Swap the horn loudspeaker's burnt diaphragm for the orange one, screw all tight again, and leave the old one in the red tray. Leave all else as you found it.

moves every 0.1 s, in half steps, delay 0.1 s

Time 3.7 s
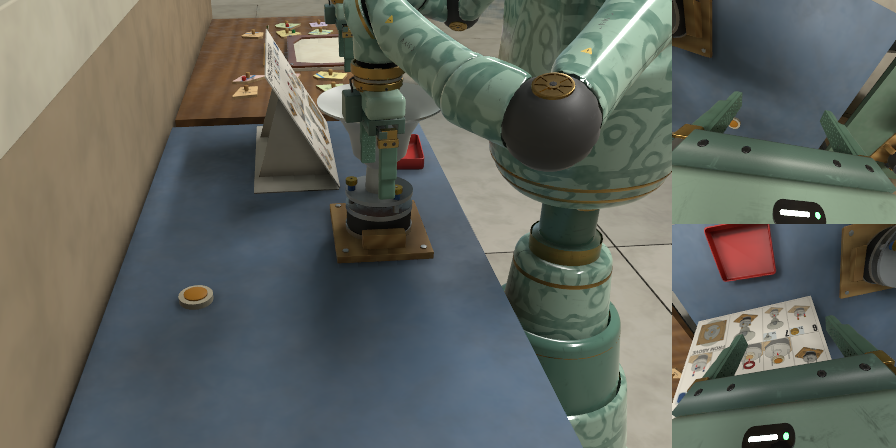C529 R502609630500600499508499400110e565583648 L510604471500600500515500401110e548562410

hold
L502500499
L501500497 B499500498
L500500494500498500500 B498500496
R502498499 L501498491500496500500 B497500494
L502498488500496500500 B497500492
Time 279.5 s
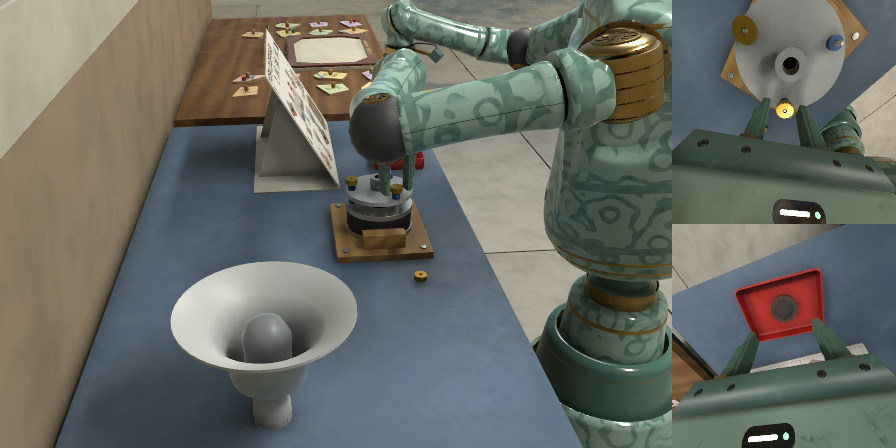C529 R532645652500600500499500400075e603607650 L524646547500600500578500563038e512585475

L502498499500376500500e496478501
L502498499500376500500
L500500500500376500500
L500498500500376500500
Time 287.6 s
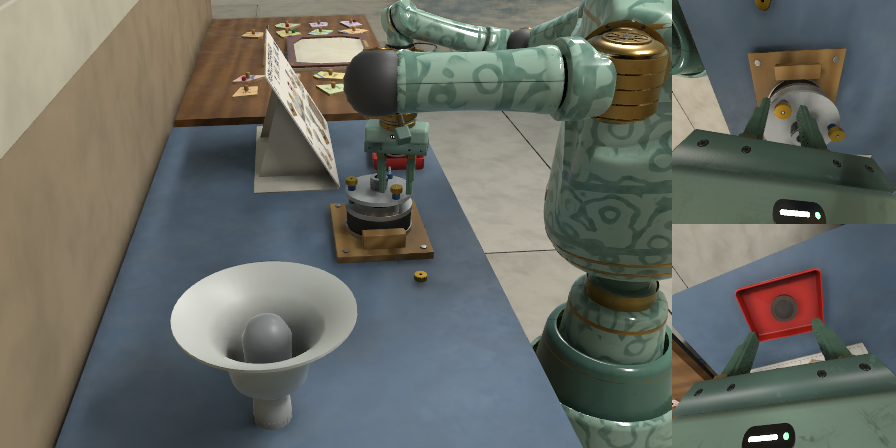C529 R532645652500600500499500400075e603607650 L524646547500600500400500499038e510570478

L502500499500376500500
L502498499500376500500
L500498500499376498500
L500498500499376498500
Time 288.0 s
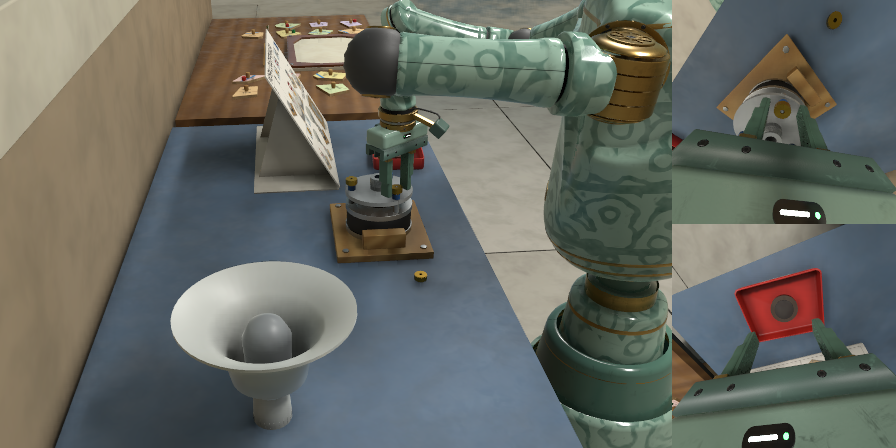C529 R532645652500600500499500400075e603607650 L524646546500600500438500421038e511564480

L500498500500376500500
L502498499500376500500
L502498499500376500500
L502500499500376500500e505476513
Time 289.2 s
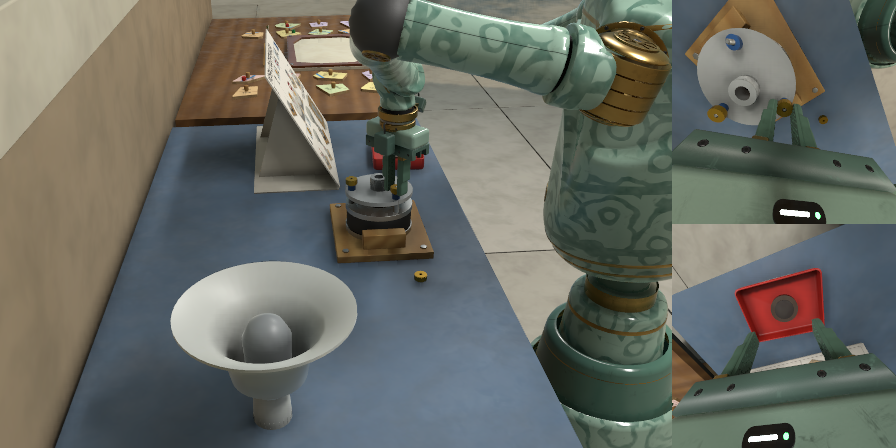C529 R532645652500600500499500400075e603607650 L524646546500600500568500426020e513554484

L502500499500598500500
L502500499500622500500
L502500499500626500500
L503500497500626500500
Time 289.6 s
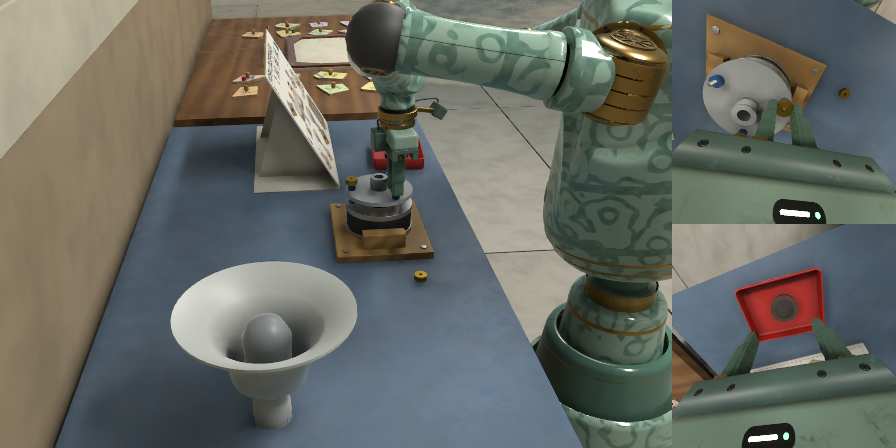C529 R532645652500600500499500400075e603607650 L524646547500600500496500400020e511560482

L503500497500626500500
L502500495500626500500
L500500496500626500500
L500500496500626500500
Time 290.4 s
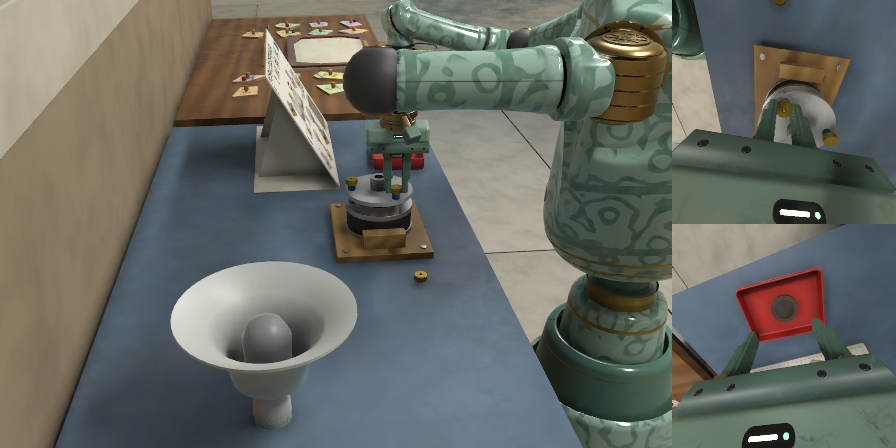C529 R532645652500600500499500400075e603607650 L524646547501600500403500526020e510573477

L498500494501626502500
L498500494500624500500
L498500494501624502500
L496500495499626503500
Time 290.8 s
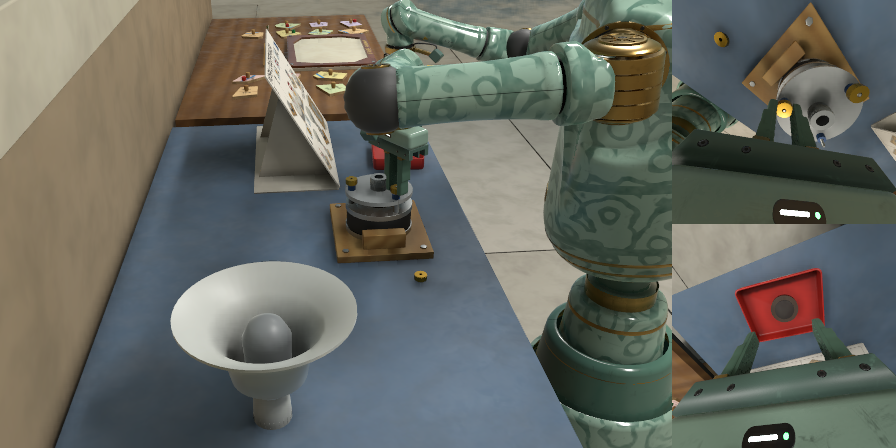C529 R532645652500600500499500400075e603607650 L525646547501600500460500592020e511579476

L496500495499626503500
L496500495501626502500
L496500495501626502500
L497500497501626502500
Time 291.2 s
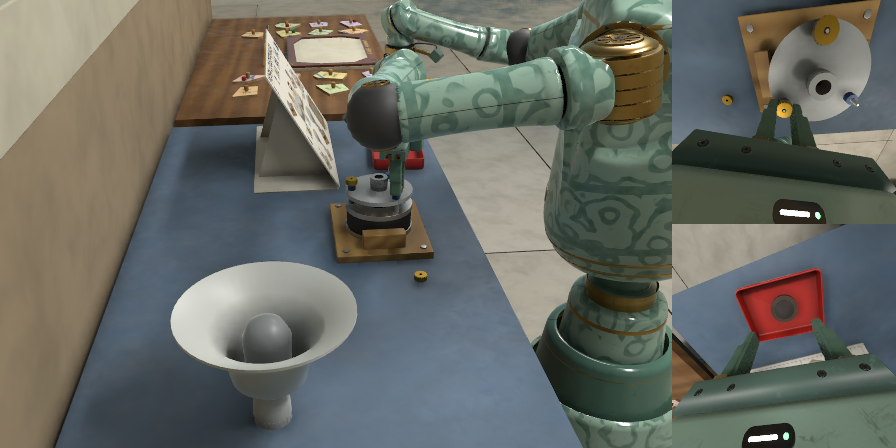C529 R532645652500600500499500400075e603607650 L525646547500600500547500588020e511584475

L497500497501624502500
L497500497501626502500
L497500497501626502500
L497500499501626502500
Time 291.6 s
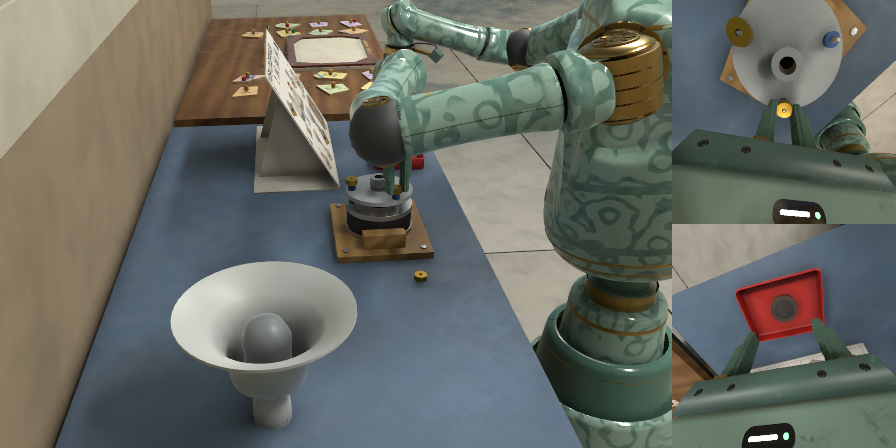C529 R532645652500600500499500400075e603607650 L525646547500600500598500518020e512590475

L497500499500626500500
L499500498500626500500
L499500498500614500500
L499500498500570500500e510524498
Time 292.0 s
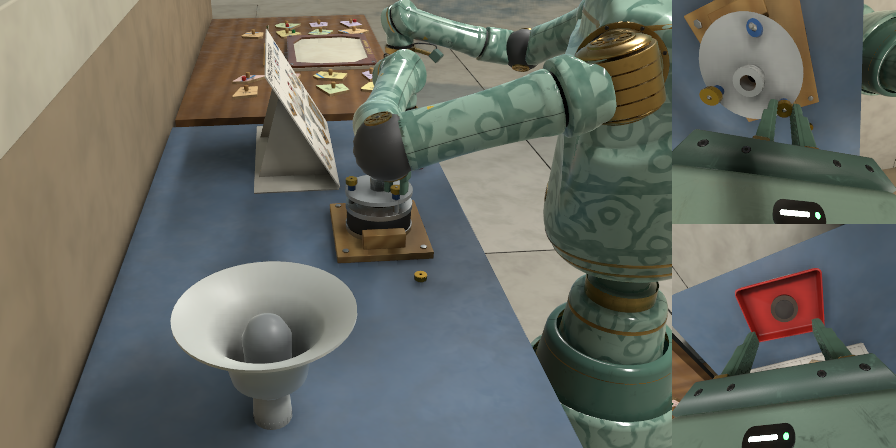C529 R532645652500600500499500400075e603607650 L524646547500600500577500436020e514595475

hold
hold
L499500498500502500500
hold
hold
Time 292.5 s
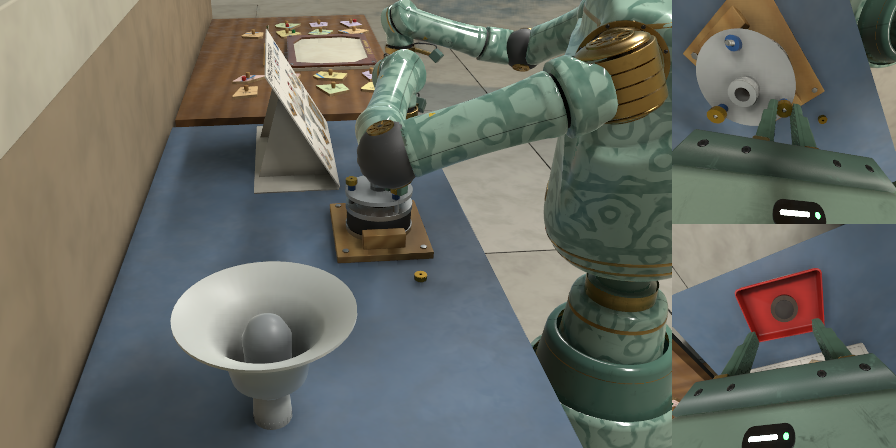C529 R532645652500600500499500400075e603607650 L524646547500600500570500428020e515597475

L499500498500500500515
hold
hold
hold
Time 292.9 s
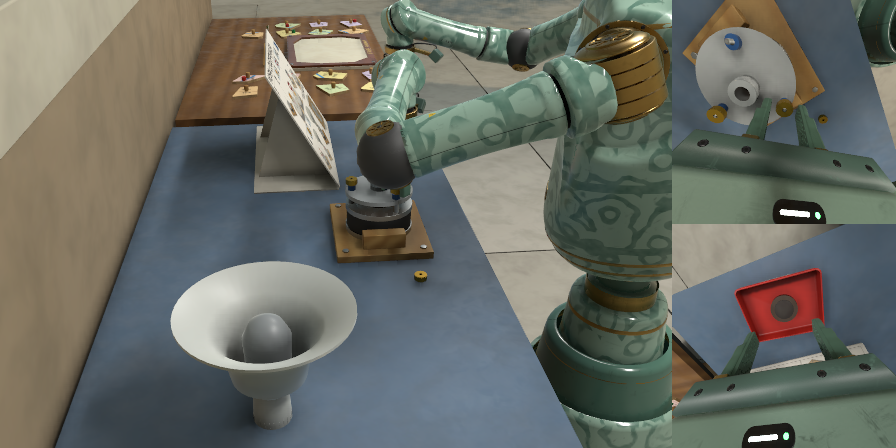C529 R532645652500600500499500400075e603607650 L524646547500600500570500428035e515597475

L502496499500496500500
L502486499500474500500
L502474499500446500500
L501460502501418502500
L503456492500398500500
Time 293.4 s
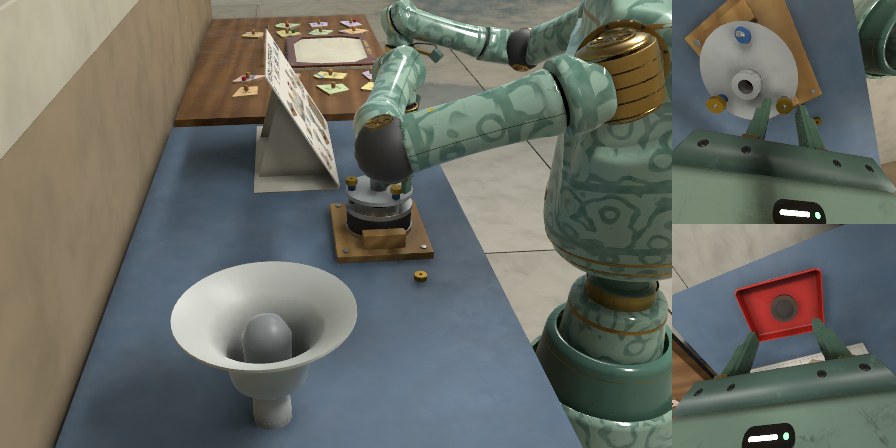C529 R532645652500600500499500400075e603607650 L524643547500600500586500449035e513591475

L512462461500388500500
L520476427500386500500
L524488415500386500500
L523496418500386500500
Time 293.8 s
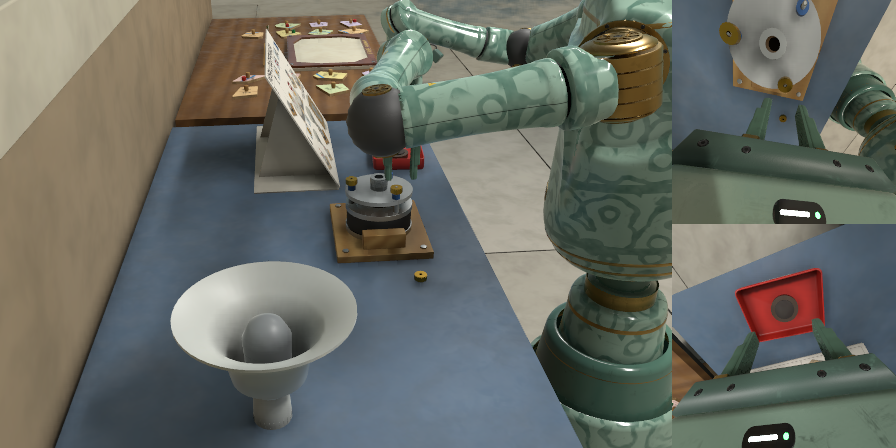C529 R532645652500600500499500400075e603607650 L527636537499600500597501526035e512579464

L522506426499384498500
L521516434499384498500
L516528444500386500500
L513538456500386500500
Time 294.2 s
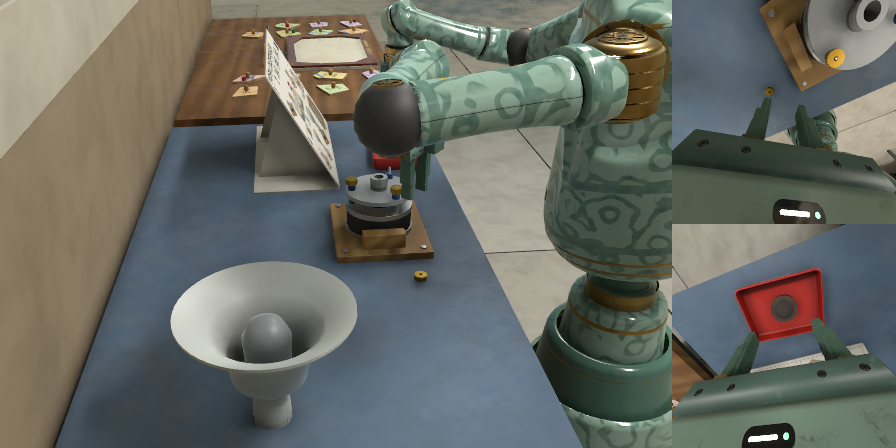C529 R532645652500600500499500400075e603607650 L531638522500600500546500589035e514576451

L511550468499386498500e510522472
L507558475499386498500
L505564481500386500500
L503568486498386501500
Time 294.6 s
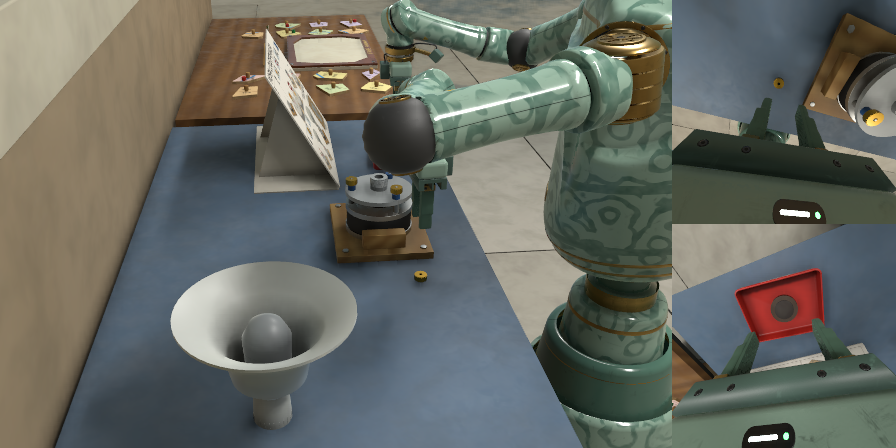C529 R532645652500600500499500400075e603607650 L533649516500600500466500594035e516581446

L503570490498390501500
L501568493500402500500
L501554497500434500500
L501536497500468500500
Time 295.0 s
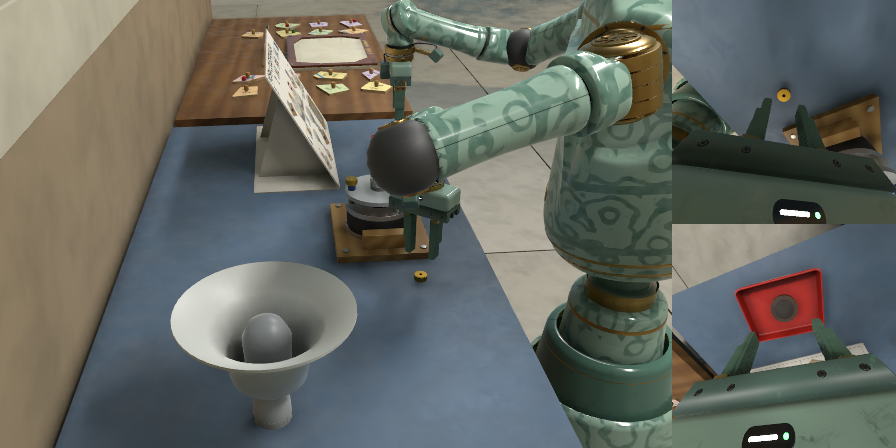C529 R532645652500600500499500400075e603607650 L533664514500600500412501547035e518588446

L500518500
hold
L500500500500500500500
L502498499
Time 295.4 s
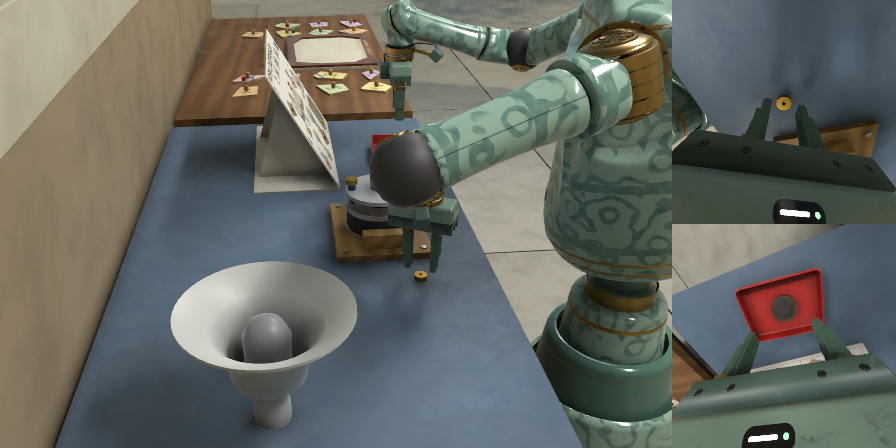C529 R532645652500600500499500400075e603607650 L533667514500600499408501539035e518590447

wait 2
L500500500
L500510500
L503522501
L503528501
L500526500
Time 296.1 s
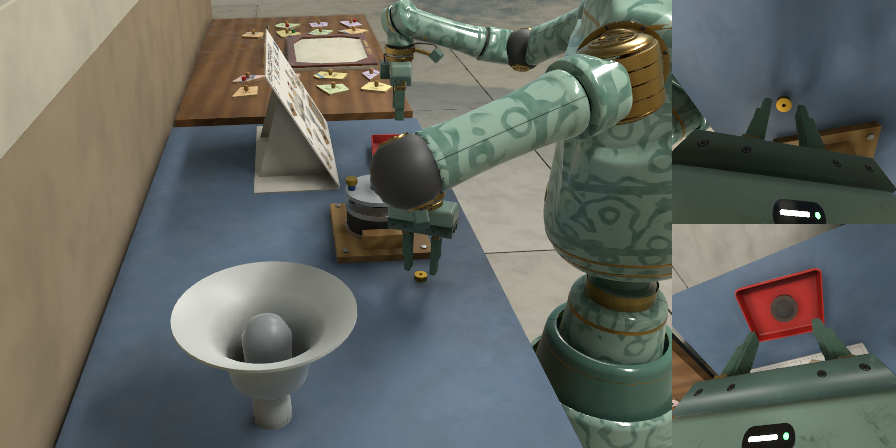C529 R532645652500600500499500400075e603607650 L534670514501600499408501539035e518592447

L500516500
L502506499
hold
hold
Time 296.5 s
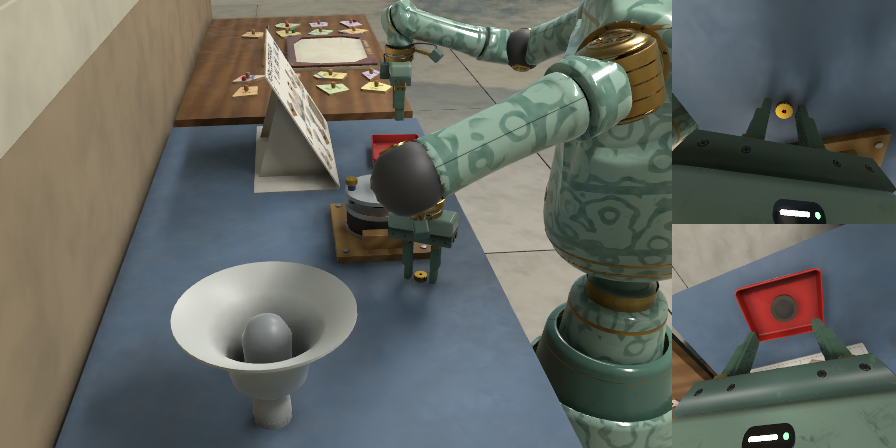C529 R532645652500600500499500400075e603607650 L533673514500600499408501539035e519593447

L500498500500500500466
hold
hold
hold
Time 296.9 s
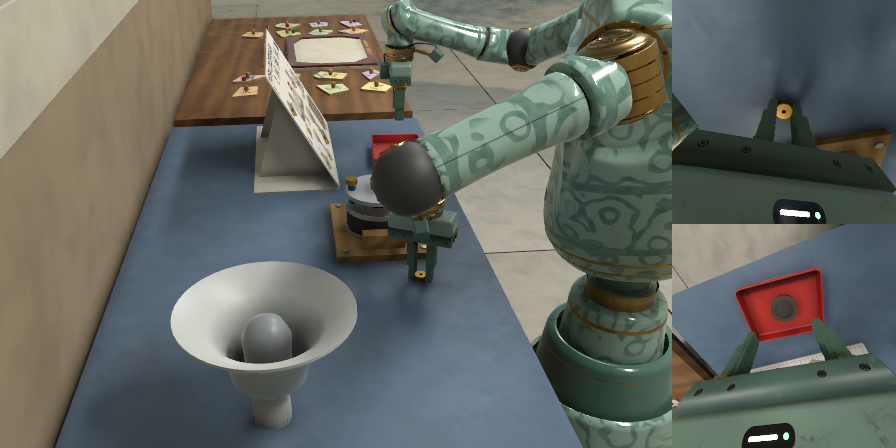C529 R532645652500600500499500400075e603607650 L533673514500600499408501539019e518593447

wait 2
L500482500
L502464499501498502500
L502446499501490502500
L502434499500476500500
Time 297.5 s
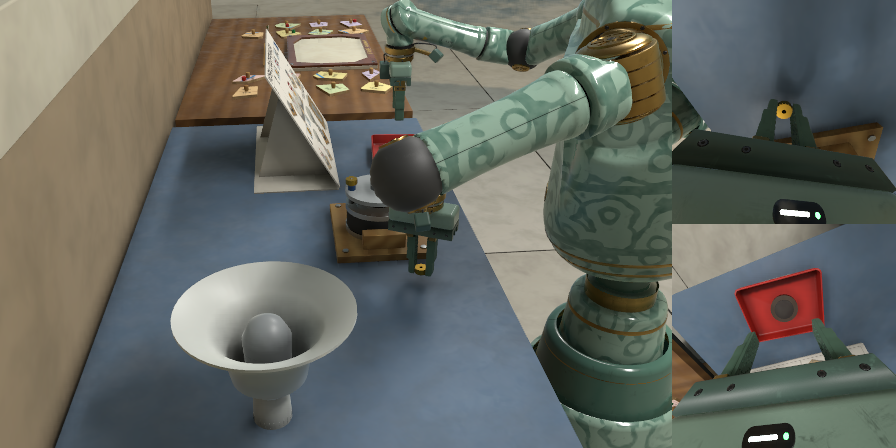C529 R532645652500600500499500400075e603607650 L533667514499600500407499537019e518590446

L500416504499442498500
L499406509499410498500
L498406518500392500500
L498412527500388500500
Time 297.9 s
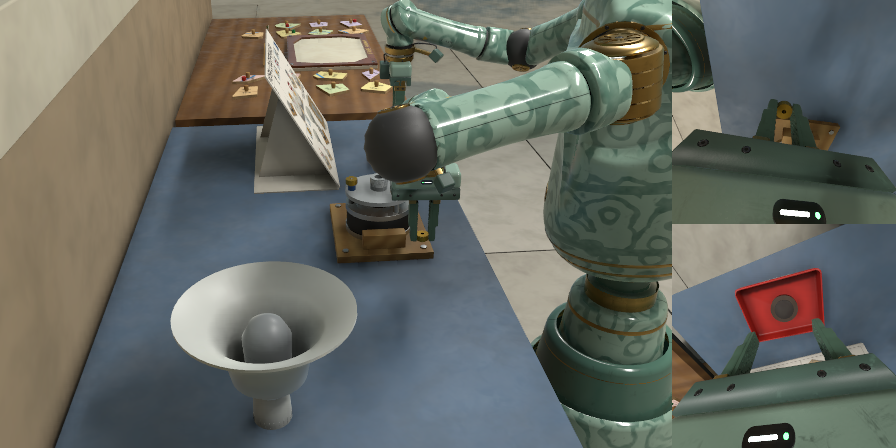C529 R532645652500600500499500400075e603607650 L533648516500600500402500481019e515577447

L494424539501388497500
L491440553501386497500
L487462574499386498500
L483480593500386500500
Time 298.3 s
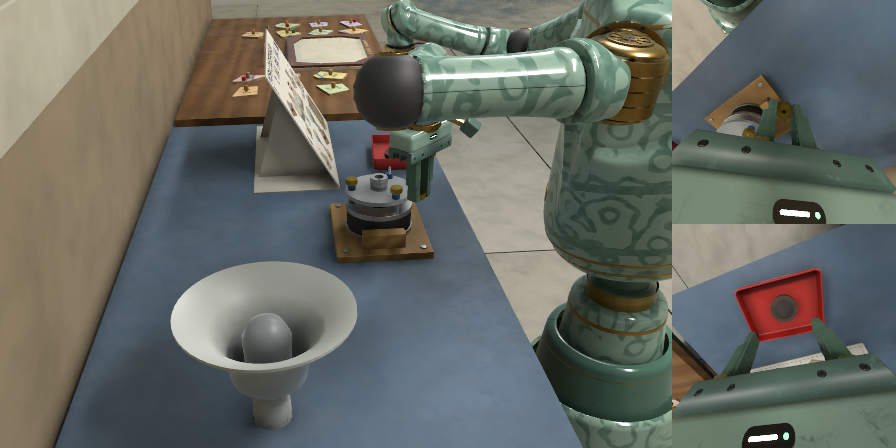C529 R532645652500600501499501400075e603607650 L531636527500600500447500415019e512564459

L480492607500386500500
L477496610502386499500
L478498612503386501500e507480609
L479502610503386501500e514484606
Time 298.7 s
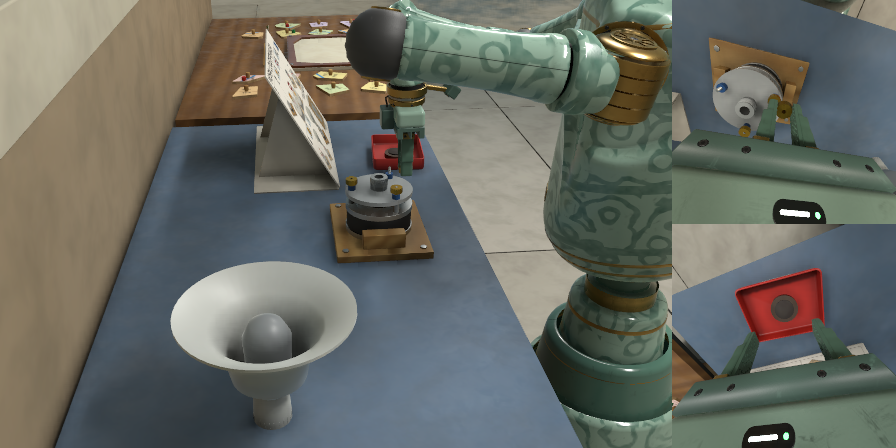C529 R532645652500600500499500400075e603607650 L526635549501600499526499403019e512558482

L484508599502392499500e520484600
L489516586500400500500e546432611
L493524563500414500500e572400616
L490526540503430503500e579410600
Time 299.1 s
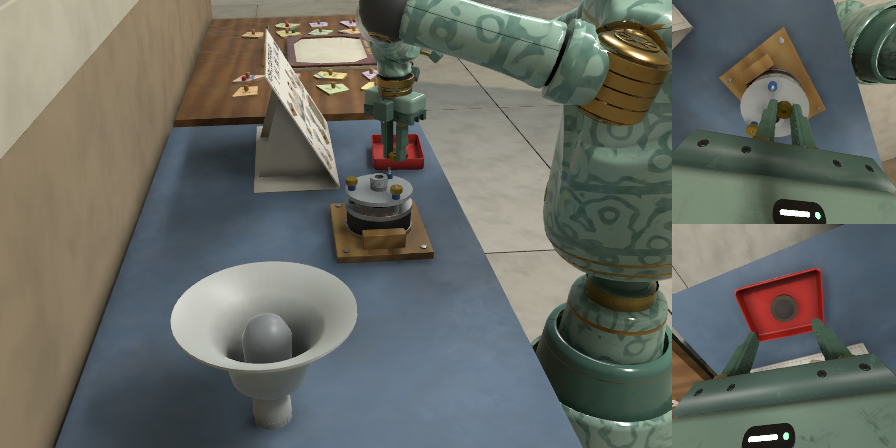C529 R532645652500600500499500400075e603607650 L524638567501600499583498444019e521546505

L490522517503456503500e552454559
Le522482523
L499500498500496500500
L502500499500500500500
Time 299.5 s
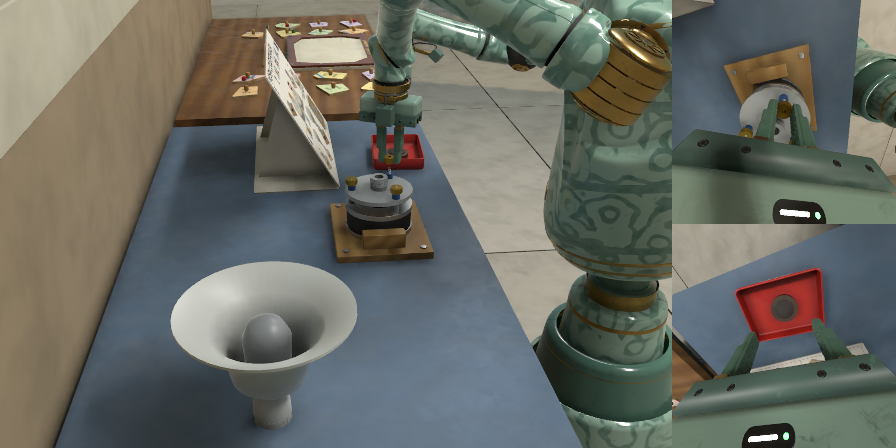C529 R532645652500600500499500400075e603607650 L522641569500600500592500462019e528540513

hold
hold
hold
hold
hold
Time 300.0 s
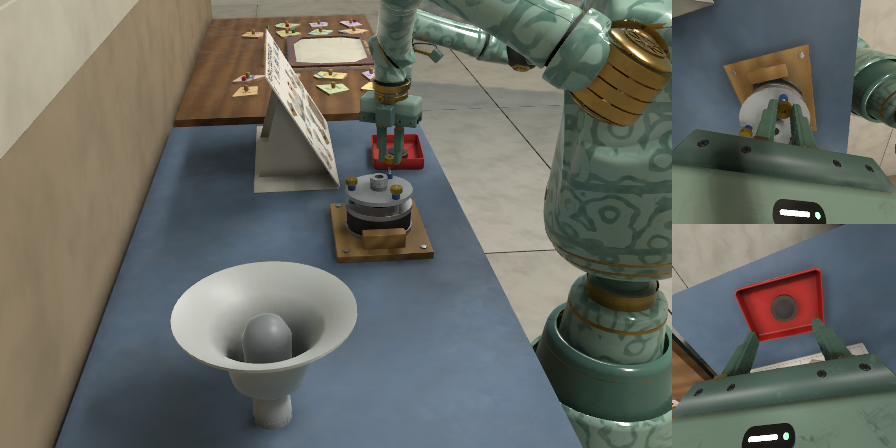C529 R532645652500600500499500400075e603607650 L522641570500600500592500462019e528540513

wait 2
L499504498
L499508498
L499514498
L502518499
L502518499
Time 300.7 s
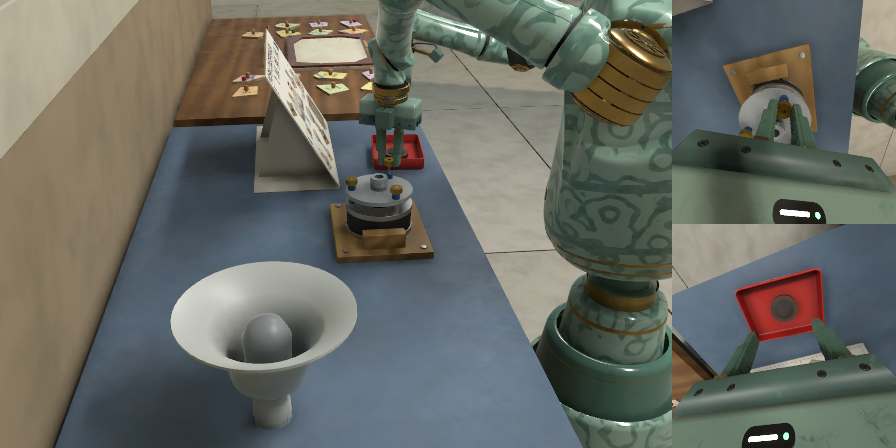C529 R532645652500600500499500400075e603607650 L522643569500600500592500462020e527542514

L502516499
hold
hold
hold
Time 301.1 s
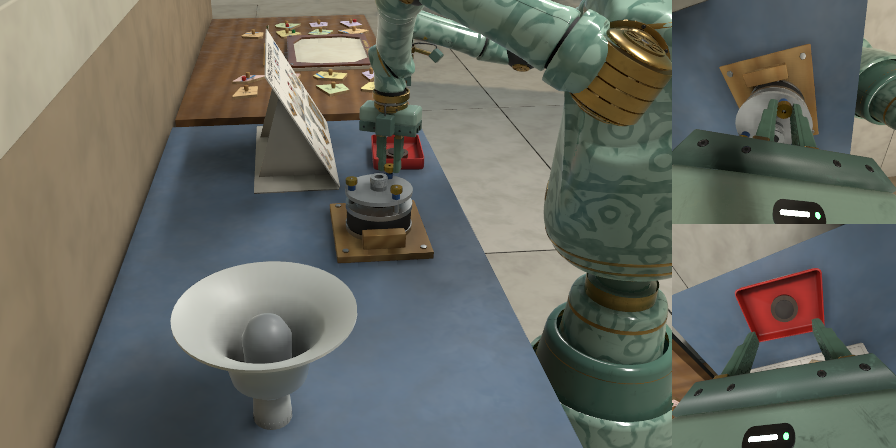C529 R532645652500600500499500400075e603607650 L522646569500600500592500462020e527543514

L499502498500548500500
L499502498501596502500
L499502498501620502500
L499502498501622502500
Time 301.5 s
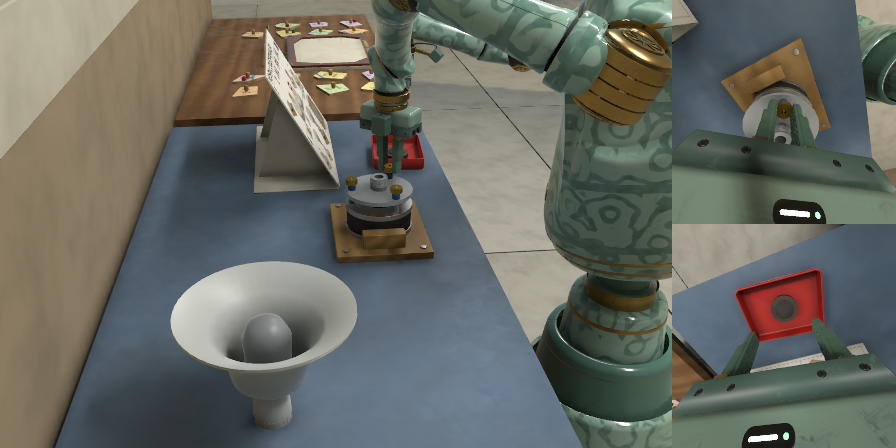C529 R532645652500600500499500400075e603607650 L522646569500600500568500427020e523548510

L499502498501622502500e477534475
L499502498500622500500
L499502498500622500500
L499500498503622501500
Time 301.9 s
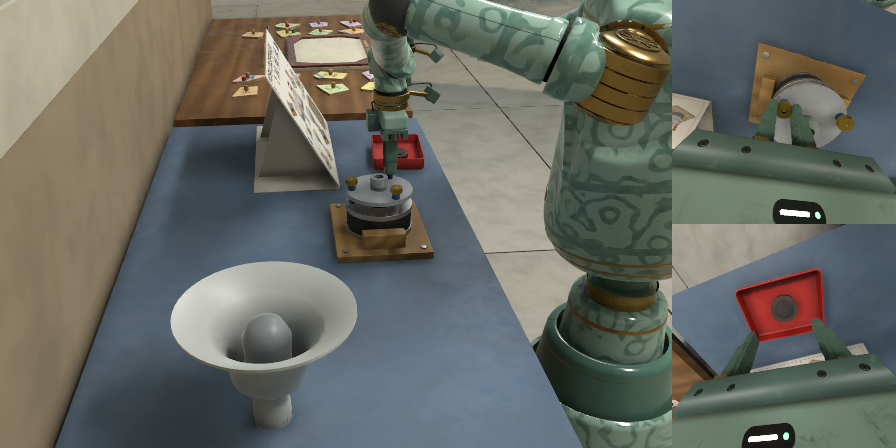C529 R532645652500600500499500400075e603607650 L523646570500600500487500401019e518555506

L499500496503622501500
L499500496500622500500
L499500496500622500500e491532488
L499500496501622502500
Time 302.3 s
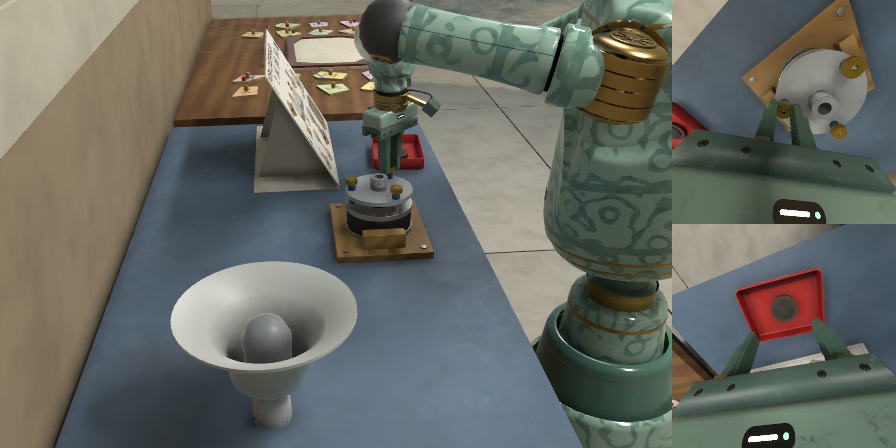C529 R532645652500600500499500400075e603607650 L523646570500600500416500446020e516563502

L499500496501620502500
L499500496500620500500
L499500496500622500500
L499500496501622502500
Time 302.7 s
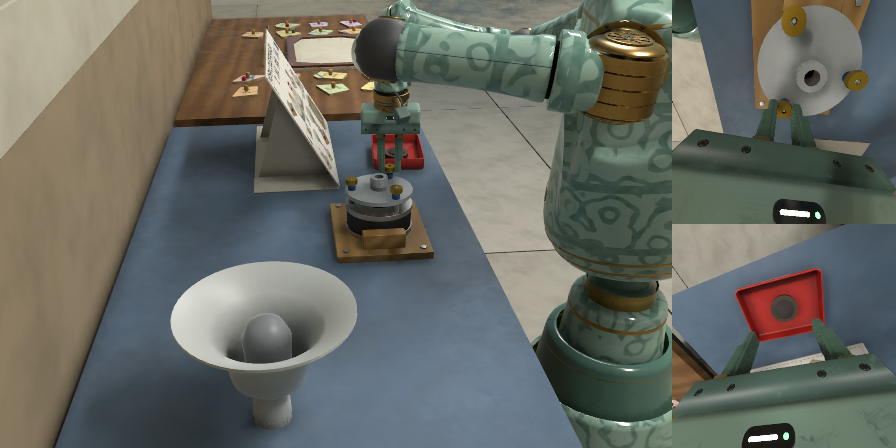C529 R532645652500600500499500400075e603607650 L523646570500600500404500529019e515570500

L499500496501622502500
L499500496500622500500
L499498496500622500500
L499498496502620499500
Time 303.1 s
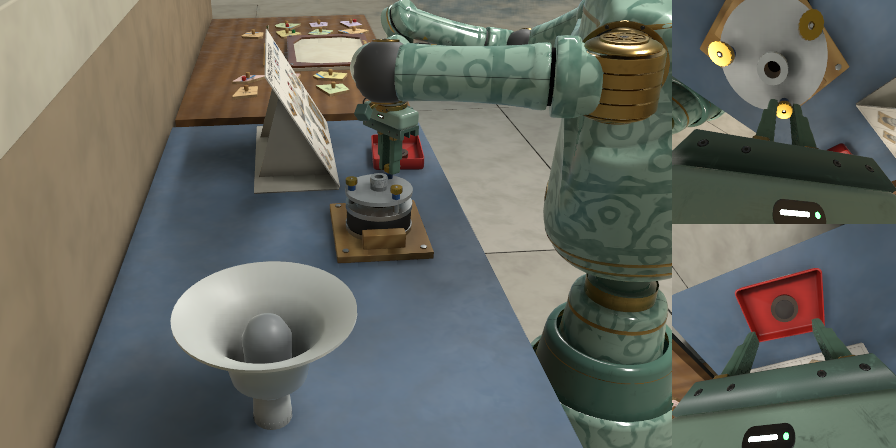C529 R532645652500600500499500400075e603607650 L523646570500600499461501592019e514577499

L499498496500620500500e501524493
L499498496501622502500
L499498496501622502500
L499498496501622502500
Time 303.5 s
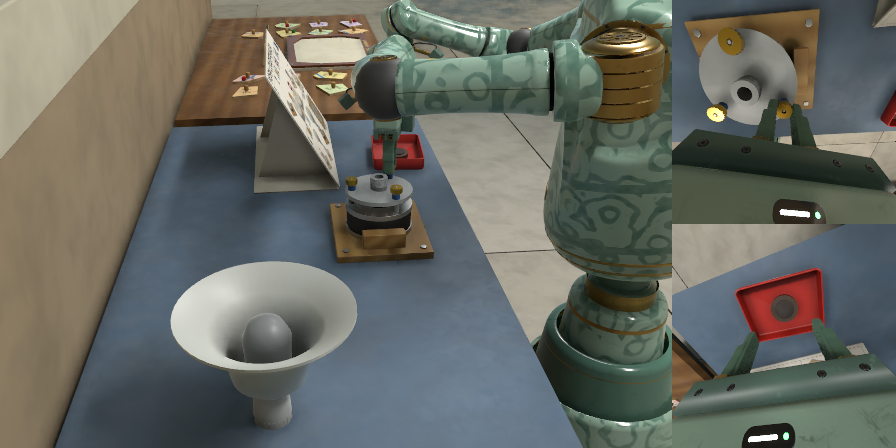C529 R532645652500600500499500400075e603607650 L523646570500600500545500589019e515583498

L499498496502622499500
L499498496502622499500
L499498496501620502500
L499498496501620502500
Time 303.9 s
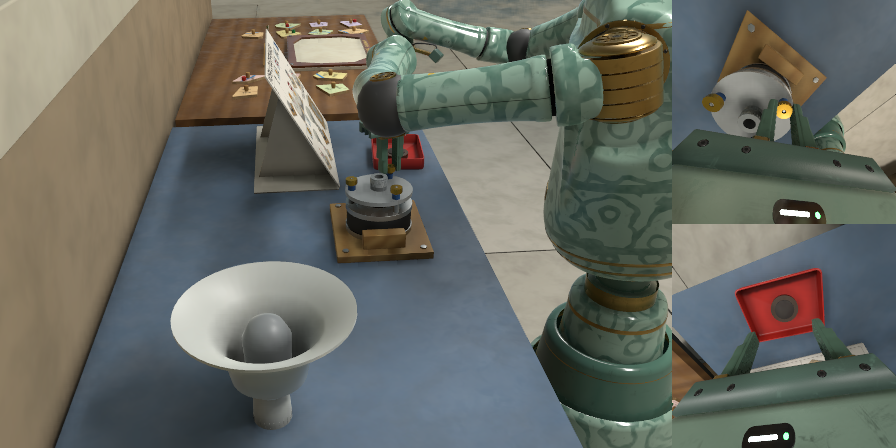C529 R532645652500600500499500400075e603607650 L523646570500600500597500523019e516589497

L499498496500622500500
L499498496500614500500
L499498496500574500500
L498496494500530500500
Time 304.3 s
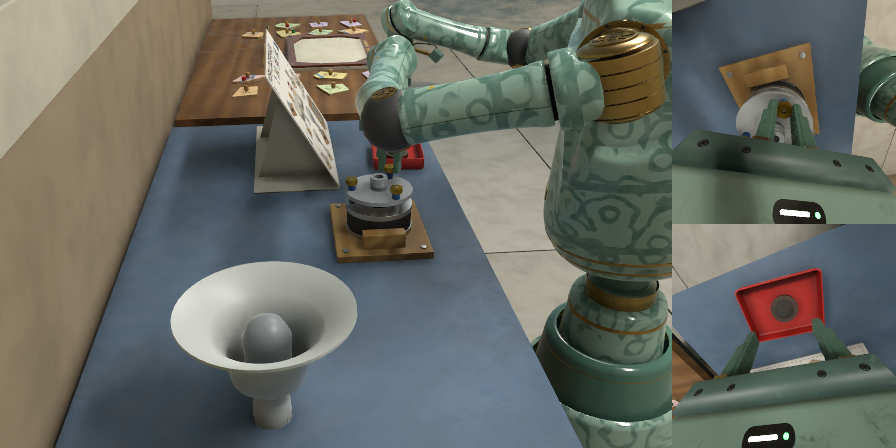C529 R532645652500600500499500400075e603607650 L523646570500600500584500446019e517593497

hold
hold
L499498496500500500519
hold
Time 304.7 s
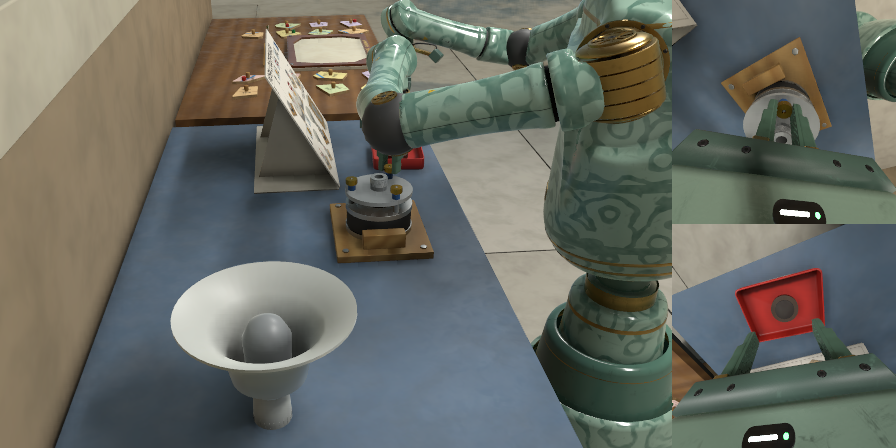C529 R532645652500600500499500400075e603607650 L523646570500600500580500441024e517594497

L499498498
hold
L500498500500492500500
L502498499500450500500
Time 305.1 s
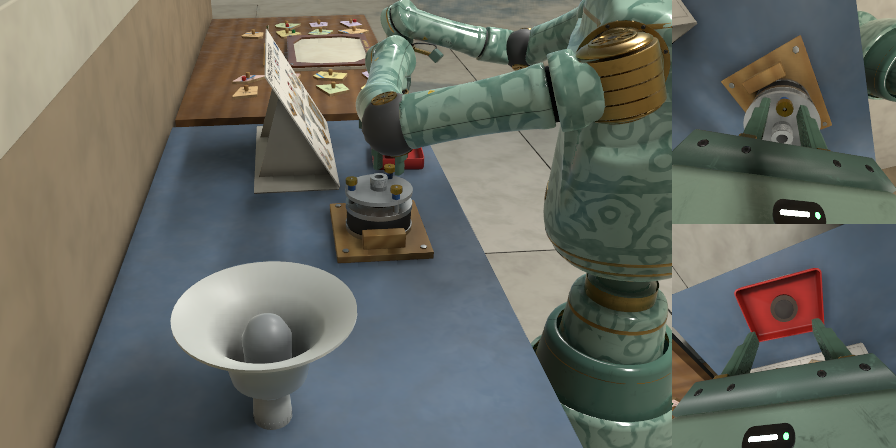C529 R532645652500600500499500400075e603607650 L523646570500600500581500441038e517594497

L502498499500404500500
L502498499500380500500
L502498499500376500500
L500498500500376500500
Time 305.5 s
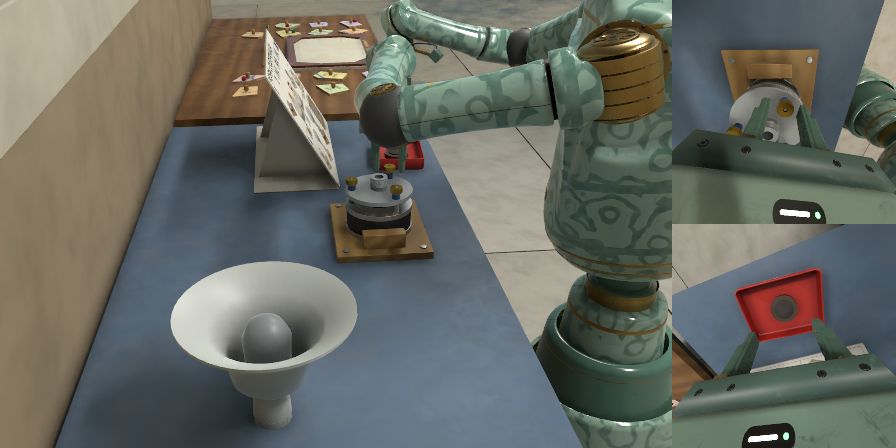C529 R532645652500600500499500400075e603607650 L523645570500600500600500504038e516588497

L500498500500376500500
L502500499500376500500
L502500499500376500500
L502498499499376498500
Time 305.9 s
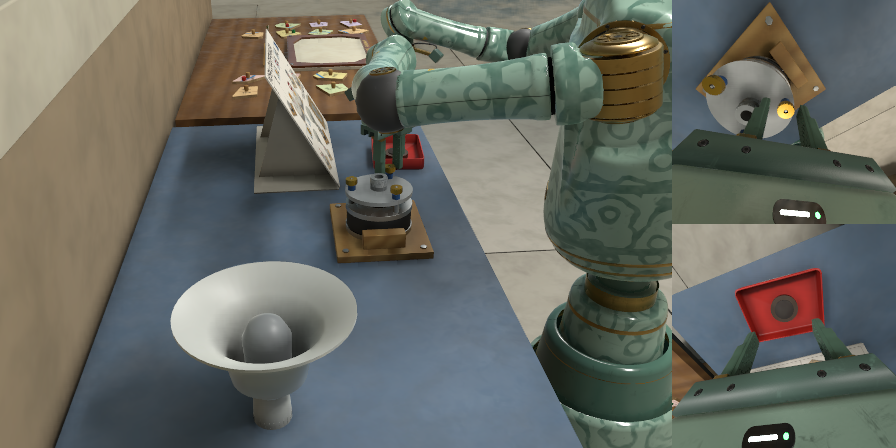C529 R532645652500600500499500400075e603607650 L523646570499600500559500581038e515582497

L500498500499374498500
L500498500500376500500
L502498499500376500500
L502498499499376498500
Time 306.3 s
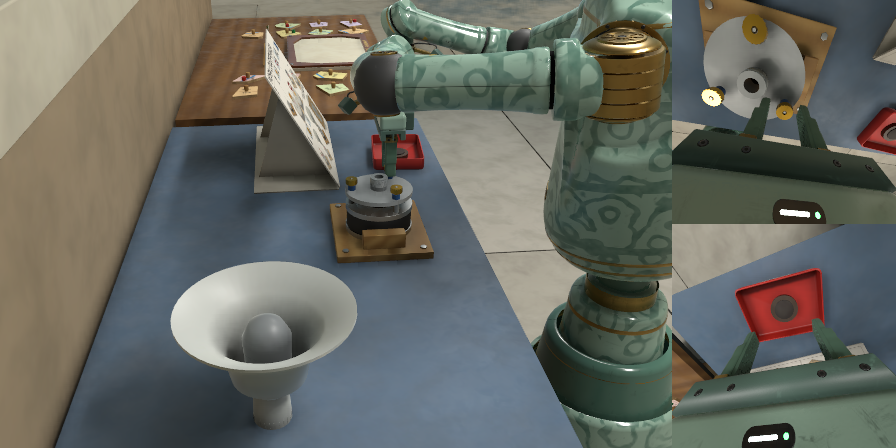C529 R532645652500600500499500400075e603607650 L522646570500600500474500596038e514576498

L502500499499376498500
L500500500500376500500
L502498499500376500500e503458507
L502498499499376498500
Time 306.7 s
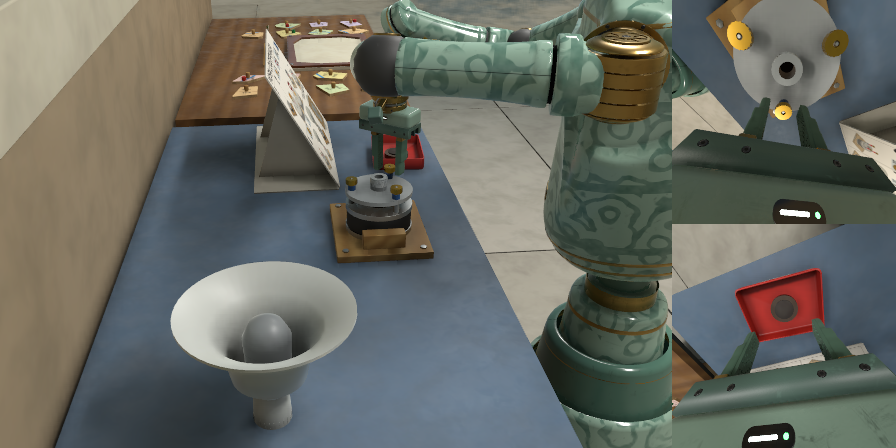C529 R532645652500600500499500400075e603607650 L522646570500600500408500539038e515569500

L500498500499376498500
L500498500499376498500
L502498499499376498500
L502500499499376498500
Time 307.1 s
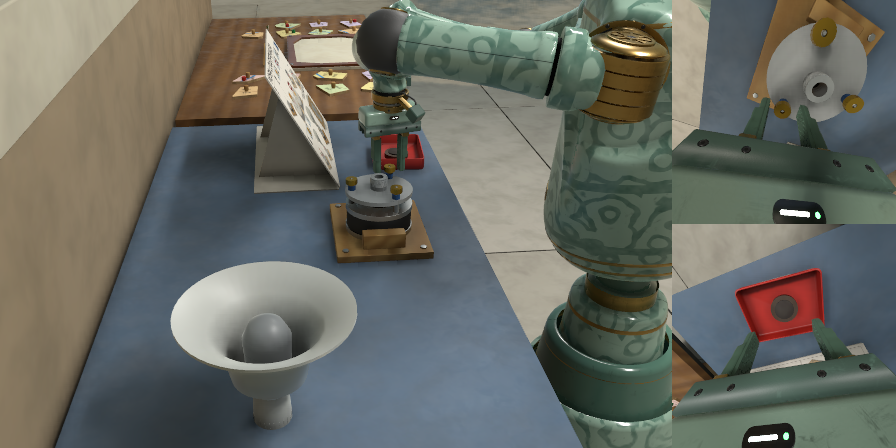C529 R532645652500600500499500400075e603607650 L522646569500600500412500453038e516562502

L502500499500376500500
L500498500500376500500e516456517
L502498499499376498500
L500498500499376498500
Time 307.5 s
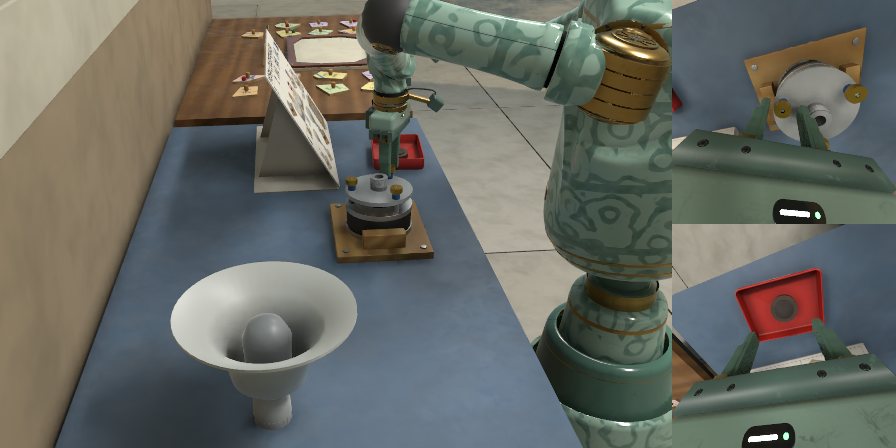C529 R532645652500600500499500400075e603607650 L522646569500600501482501402038e519554506

L502498499499376498500
L502498499500376500500
L502500499500384500462
L500500500500426500500
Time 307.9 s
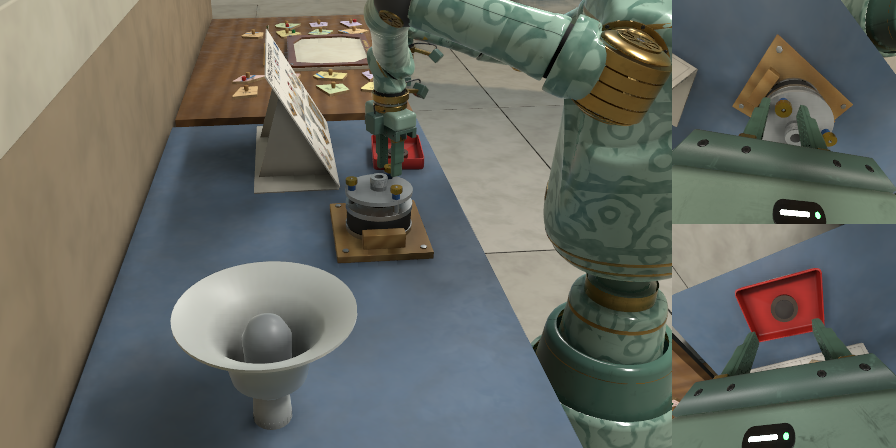C529 R532645652500600500499500400075e603607650 L522646569500600500566501424038e524546511

L500498500500472500500
hold
L500498500500508500500
L500498500500550500500e490512491
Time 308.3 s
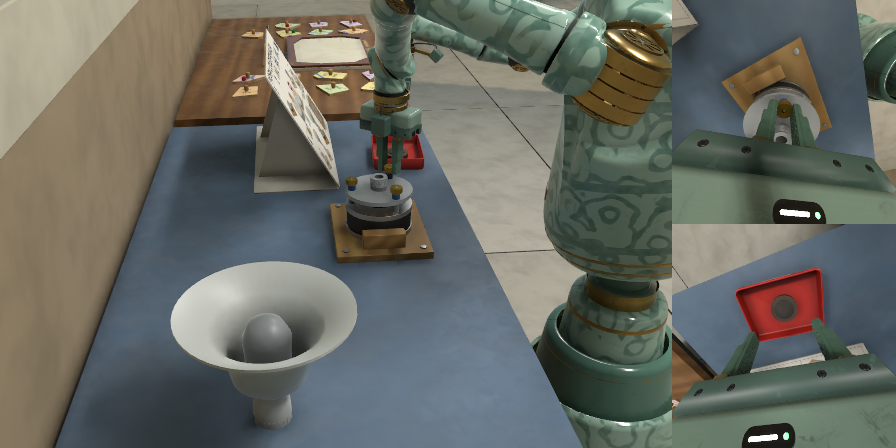C529 R532645652500600500499500400075e603607650 L522646569500600501580501441020e524546512

L500498500500596500500
L502498499500620500500
L502498499500624500500
L501498497500624500500
